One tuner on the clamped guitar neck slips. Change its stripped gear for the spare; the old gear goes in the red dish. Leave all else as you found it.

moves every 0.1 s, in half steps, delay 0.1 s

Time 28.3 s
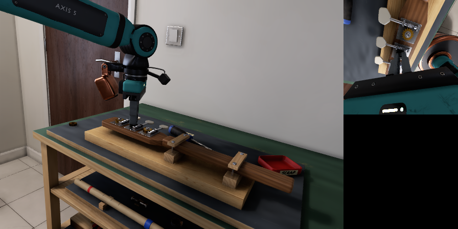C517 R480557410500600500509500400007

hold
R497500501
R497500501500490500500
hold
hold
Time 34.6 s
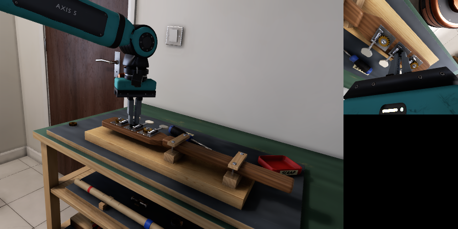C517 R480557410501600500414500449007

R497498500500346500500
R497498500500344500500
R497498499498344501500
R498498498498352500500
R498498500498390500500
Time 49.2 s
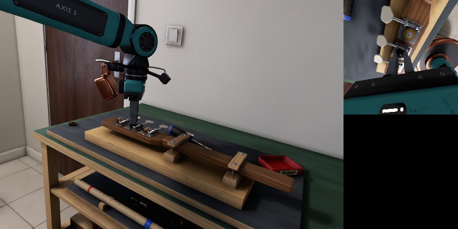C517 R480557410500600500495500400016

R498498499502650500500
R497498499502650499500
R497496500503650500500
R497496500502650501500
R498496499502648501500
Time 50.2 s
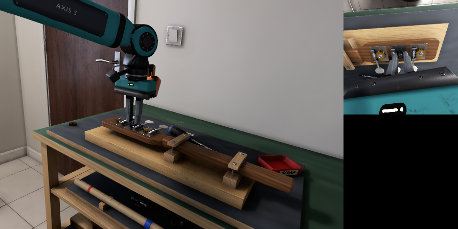C517 R480557410500600500411500546016

R499498498500650500500
R498498499500650500500
R498498499500648500500
R498498499500648500500
R498498500500650500500
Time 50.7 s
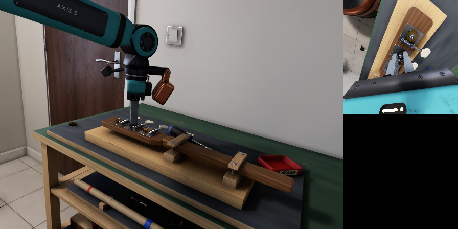C517 R480557410500600500490500599016

R498498498500650500500
R498498499500650500500
R499496498500650500500
R499496498500650500500
R498496499500642500500
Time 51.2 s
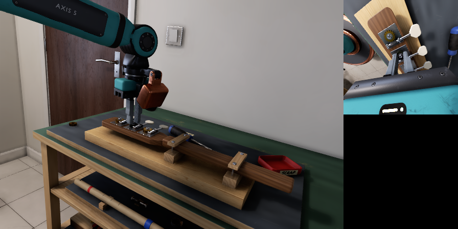C517 R480557410500600500578500563016

R498498499500604500500
R498498499500554500484
R498498500500482500500
R498498500500422500500
R498498500500380500500
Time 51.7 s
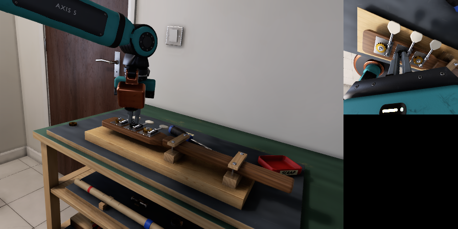C517 R480557410500600500600500508008

R498498500500360500500
R498498499500354500500
R498498499500352500500
R499498499501352499500
R498498501502350499500
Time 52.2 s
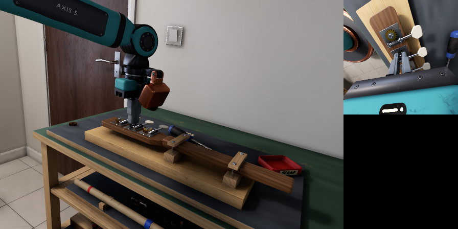C517 R480557410500600500559500581008

R498498501501350497500
R498498500500350498500
R498498500500350498500
R498498500502350500500
R498498499502350501500
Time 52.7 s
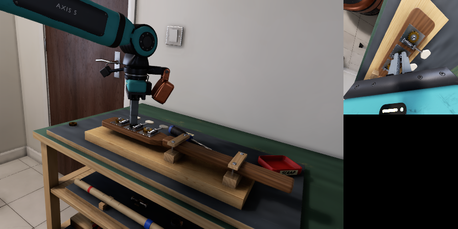C517 R480557410500600499464501593008

R497498501502350501500
R497498500500350500500
R497498499500350500500
R498498501500350500500
R498498500500352500500
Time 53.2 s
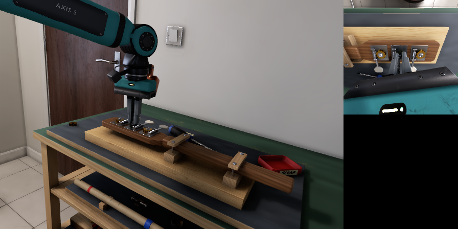C517 R480557410500600500402500521008

R498498500500352500500
R496498499500350500500
R496498498500350500500
R497498501500350500500
R497498500499350501500
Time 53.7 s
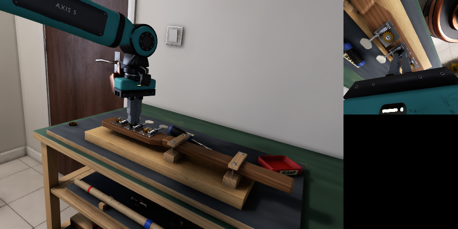C517 R480557410501600500429501429008

R497498499498350501500
R497498499500350500500
R498498498500358500500
R498498498500396500500
R498498500500438500500
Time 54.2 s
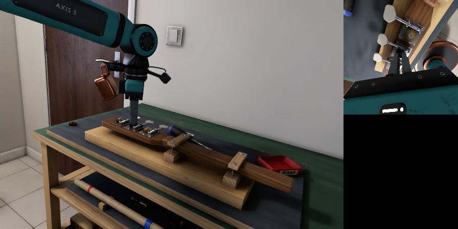C517 R480557410500600500520500402008

hold
hold
hold
hold
hold
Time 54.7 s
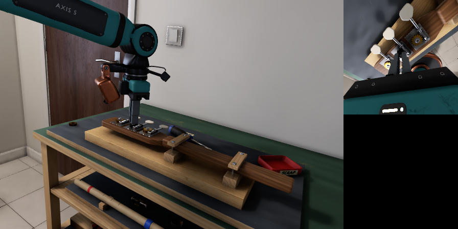C517 R480557410500600500546500411008

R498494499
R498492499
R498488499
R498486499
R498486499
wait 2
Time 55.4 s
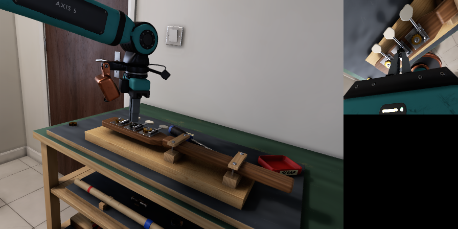C517 R480555410500600500546500411008

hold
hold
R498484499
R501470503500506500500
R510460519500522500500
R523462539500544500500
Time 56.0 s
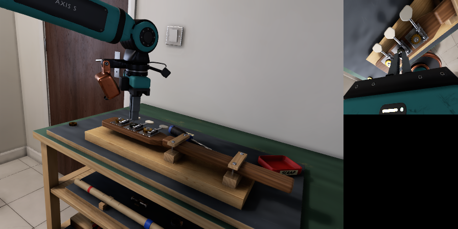C517 R480553410500600500545500411008

R539472567500572500500
R554486591500596500500
R562502606500612500500
R563522609500618500500
R555554596502604500500
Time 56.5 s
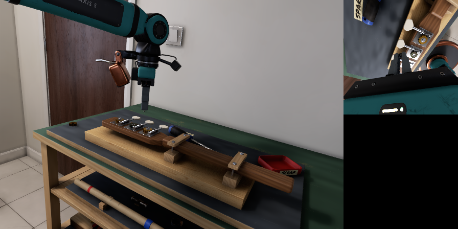C517 R488549423500600500501500400008

R542582575502582500500
R527604548502552499500
R513612525502530499500
R504596512
R499572503
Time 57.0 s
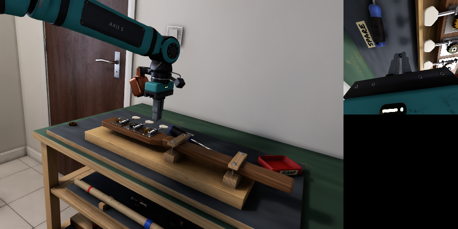C517 R496564437500600500451500413008

R498546501
R497530499
R497516499
hold
hold
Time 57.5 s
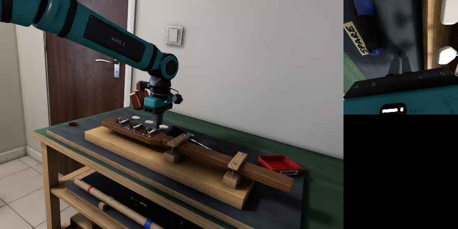C517 R496575437500600500448500414008

hold
hold
R499498498500500500512
hold
hold
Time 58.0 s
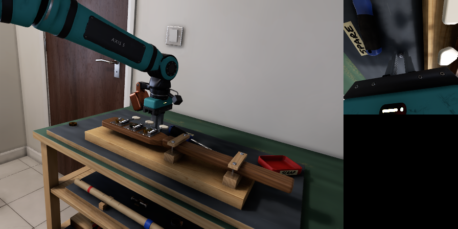C517 R496575437500600500448500414020

hold
R497492499
R497480499
R497458499
R497430499
R493402492
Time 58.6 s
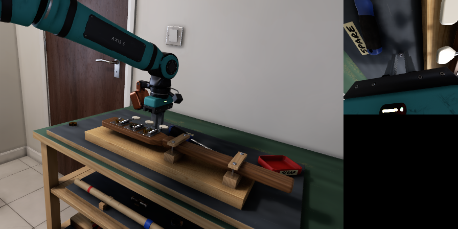C517 R496573437500600500448500414020

R485380479
R470378455500500500515
R453396426
R439426402
R428456384
